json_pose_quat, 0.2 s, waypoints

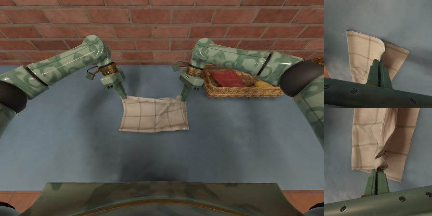R 499 -102 84, -36 25 -90, 90 34 -27, 3. L 506 184 93, -29 -26 -92, 96 -6 -28, 3. Base. Head 0 56. Camera 164 0 496, 56 0 -83, 0 -100 0
{"right": {"position": [0.499, -0.102, 0.084], "rotation": [0.224, -0.575, -0.787, 0.007], "gripper": 0.003}, "left": {"position": [0.506, 0.184, 0.093], "rotation": [0.006, -0.702, -0.684, 0.199], "gripper": 0.003}, "base": [0.000, 0.000, 0.000], "head": [0.001, 0.978]}

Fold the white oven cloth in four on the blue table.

{"right": {"position": [0.512, -0.103, 0.071], "rotation": [0.238, -0.544, -0.804, 0.015], "gripper": 0.001}, "left": {"position": [0.519, 0.183, 0.078], "rotation": [0.016, -0.699, -0.684, 0.208], "gripper": 0.000}}
